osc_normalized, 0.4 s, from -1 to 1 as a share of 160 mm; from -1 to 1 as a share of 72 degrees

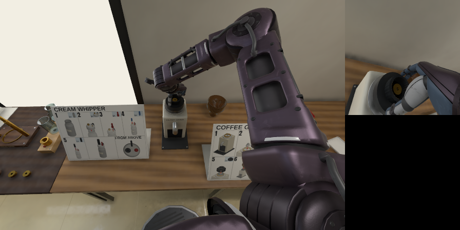R 556 -216 272, -1 0 -100, 59 -81 -1, 73, tips 13 -4 104, 20 82 105, 5 81 105, -8 34 51, -18 34 45. Base. Head -22 51. Camera 122 -29 737, 58 -23 -78, -37 -93 0

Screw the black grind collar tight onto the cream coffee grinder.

[0.002, 0.001, 0.008, 0.001, -0.005, 0.642, -0.74, 0.001, 0.007, 0.000, 0.000, 0.000, 0.000, 0.000, 0.000, 0.000, 0.000, -0.001, 0.009, 0.006, -0.003, 0.013, 0.000, 0.000, 0.000, 0.000, 0.000]
